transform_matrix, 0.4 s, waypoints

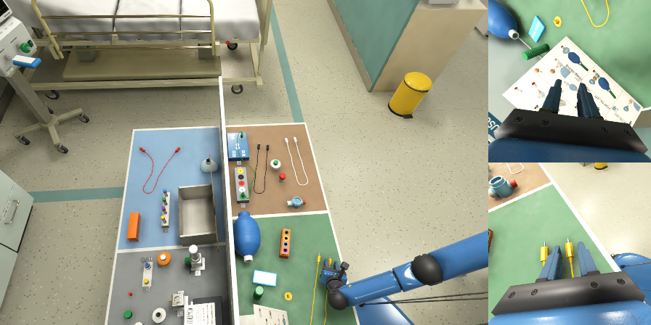R 494 -98 18, 12 -76 -64, -99 -15 0, 32. L 513 253 225, 52 -3 -85, -68 59 -43, 32. Base. Camera 756 402 1338, 18 -53 -83, -92 -38 4
right matrix: 0.098 -0.988 0.117 0.494 -0.637 -0.153 -0.756 -0.098 0.765 0.000 -0.644 0.018; gripper: 0.032
left matrix: -0.516 -0.678 0.523 0.513 -0.805 0.593 -0.026 0.253 -0.292 -0.434 -0.852 0.225; gripper: 0.032
base: 0.000 0.000 0.000

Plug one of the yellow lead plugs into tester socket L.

right matrix: 0.099 -0.988 0.116 0.494 -0.639 -0.153 -0.754 -0.099 0.763 0.000 -0.646 0.017; gripper: 0.000
left matrix: -0.517 -0.678 0.522 0.513 -0.805 0.593 -0.026 0.253 -0.292 -0.434 -0.852 0.225
